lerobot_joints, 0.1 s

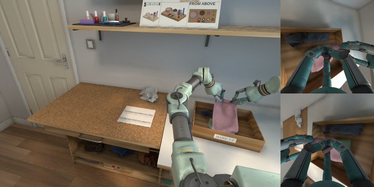R joints 91 22 -66 65 -119 81 -34, 716 -53 190, 46 51 -72, -43 -59 -69, 0, tips 0 -8 147, 7 1 149, -8 5 149. L joints 99 17 -84 49 -89 73 -59, 728 29 191, 35 -61 -71, 23 -68 70, 0, tips 0 5 148, 7 -3 149, -9 -8 149. Torso joints 222. Base. Camera -204 306 666, 85 22 -47, 25 -97 1
{"right_j1.pos": 90.9, "right_j2.pos": 21.6, "right_j3.pos": -66.1, "right_j4.pos": 65.4, "right_j5.pos": -118.6, "right_j6.pos": 81.3, "right_j7.pos": -33.6, "right_grip.pos": 0, "right_thumb_x.pos": 0.0, "right_thumb_y.pos": -7.6, "right_thumb_z.pos": 147.4, "right_index_x.pos": 7.3, "right_index_y.pos": 0.6, "right_index_z.pos": 148.7, "right_middle_x.pos": -8.1, "right_middle_y.pos": 4.7, "right_middle_z.pos": 149.1, "left_j1.pos": 98.6, "left_j2.pos": 16.8, "left_j3.pos": -83.5, "left_j4.pos": 48.8, "left_j5.pos": -88.7, "left_j6.pos": 73.4, "left_j7.pos": -59.0, "left_grip.pos": 0, "left_thumb_x.pos": 0.0, "left_thumb_y.pos": 4.7, "left_thumb_z.pos": 147.6, "left_index_x.pos": 6.9, "left_index_y.pos": -3.1, "left_index_z.pos": 148.5, "left_middle_x.pos": -9.2, "left_middle_y.pos": -7.5, "left_middle_z.pos": 149.3, "t1.pos": 222.2, "forward.pos": 0.0, "left.pos": 0.0, "turn_left.pos": 0.0}

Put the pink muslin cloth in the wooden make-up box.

{"right_j1.pos": 90.4, "right_j2.pos": 20.9, "right_j3.pos": -66.2, "right_j4.pos": 63.4, "right_j5.pos": -118.6, "right_j6.pos": 80.2, "right_j7.pos": -35.1, "right_grip.pos": 5, "right_thumb_x.pos": 0.0, "right_thumb_y.pos": 5.8, "right_thumb_z.pos": 140.0, "right_index_x.pos": -13.1, "right_index_y.pos": -7.4, "right_index_z.pos": 136.4, "right_middle_x.pos": 12.7, "right_middle_y.pos": -7.1, "right_middle_z.pos": 136.1, "left_j1.pos": 98.0, "left_j2.pos": 15.8, "left_j3.pos": -83.5, "left_j4.pos": 46.9, "left_j5.pos": -88.8, "left_j6.pos": 72.7, "left_j7.pos": -59.7, "left_grip.pos": 5, "left_thumb_x.pos": 0.0, "left_thumb_y.pos": -9.1, "left_thumb_z.pos": 139.7, "left_index_x.pos": -11.1, "left_index_y.pos": 6.0, "left_index_z.pos": 136.5, "left_middle_x.pos": 10.2, "left_middle_y.pos": 5.7, "left_middle_z.pos": 136.8, "t1.pos": 222.2, "forward.pos": 0.0, "left.pos": 0.0, "turn_left.pos": 0.0}
